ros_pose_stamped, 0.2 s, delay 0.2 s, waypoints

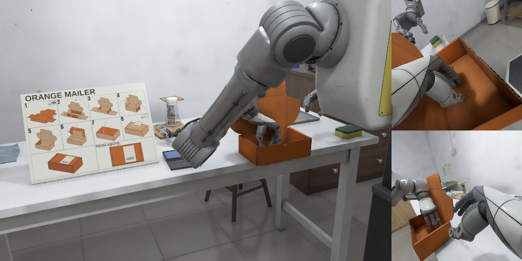R 529 -197 885, -25 79 -56, 83 47 30, 39, tips 14 23 134, 25 78 135, 6 78 135, -12 79 131. L 495 23 769, -6 -1 -100, 2 100 -1, 23, tips 15 -31 135, 25 -71 135, 6 -70 135, -11 -71 131. Base. Camera -555 670 1263, 89 -31 -32, -34 -94 -3
right_pose: {position: {x: 0.5288, y: -0.1970, z: 0.8850}, orientation: {x: -0.380, y: -0.796, z: -0.344, w: 0.321}}
right_gripper: {position: 0.0388}
right_thumb: {thumb_x: 0.0141, thumb_y: 0.0232, thumb_z: 0.1341}
right_index: {index_x: 0.0250, index_y: 0.0783, index_z: 0.1352}
right_middle: {middle_x: 0.0065, middle_y: 0.0781, middle_z: 0.1355}
right_ring: {ring_x: -0.0118, ring_y: 0.0792, ring_z: 0.1314}
left_pose: {position: {x: 0.4951, y: 0.0226, z: 0.7692}, orientation: {x: -0.010, y: -1.000, z: 0.004, w: 0.029}}
left_gripper: {position: 0.0228}
left_thumb: {thumb_x: 0.0153, thumb_y: -0.0313, thumb_z: 0.1347}
left_index: {index_x: 0.0253, index_y: -0.0707, index_z: 0.1354}
left_middle: {middle_x: 0.0063, middle_y: -0.0698, middle_z: 0.1355}
left_ring: {ring_x: -0.0114, ring_y: -0.0711, ring_z: 0.1314}
base: {forward: 0.0000, left: 0.0000, turn_left: 0.000}

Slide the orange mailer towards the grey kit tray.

right_pose: {position: {x: 0.5733, y: -0.1918, z: 0.8850}, orientation: {x: -0.461, y: -0.695, z: -0.399, w: 0.382}}
right_gripper: {position: 0.0394}
right_thumb: {thumb_x: 0.0143, thumb_y: 0.0239, thumb_z: 0.1340}
right_index: {index_x: 0.0250, index_y: 0.0790, index_z: 0.1358}
right_middle: {middle_x: 0.0065, middle_y: 0.0789, middle_z: 0.1354}
right_ring: {ring_x: -0.0118, ring_y: 0.0794, ring_z: 0.1312}
left_pose: {position: {x: 0.4934, y: 0.0238, z: 0.7571}, orientation: {x: -0.002, y: -0.999, z: 0.004, w: 0.033}}
left_gripper: {position: 0.0233}
left_thumb: {thumb_x: 0.0153, thumb_y: -0.0328, thumb_z: 0.1348}
left_index: {index_x: 0.0250, index_y: -0.0708, index_z: 0.1355}
left_middle: {middle_x: 0.0063, middle_y: -0.0720, middle_z: 0.1378}
left_ring: {ring_x: -0.0114, ring_y: -0.0710, ring_z: 0.1313}
